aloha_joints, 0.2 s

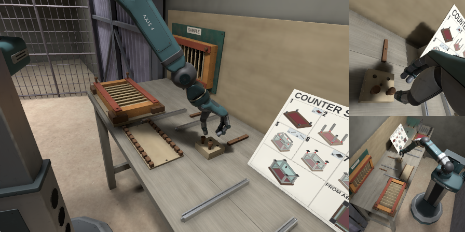R joints 102 69 76 -3 0, -68 -663 94, 0 0 -100, -21 -98 0, 28, tips 15 25 125, 24 68 125, 6 69 125. Torso joints 870. Base. Camera -598 -374 482, 84 -24 -49, -25 -97 3
[1.783, 1.208, 1.332, -0.044, 0.000, 0.29, 0.015, 0.025, 0.125, 0.024, 0.068, 0.125, 0.006, 0.069, 0.125, 0.870, 0.000, 0.000, 0.000]

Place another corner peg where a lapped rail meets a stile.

[1.786, 1.275, 1.286, -0.065, -0.003, 0.29, 0.015, 0.025, 0.125, 0.024, 0.068, 0.125, 0.007, 0.069, 0.125, 0.870, 0.000, 0.000, 0.000]
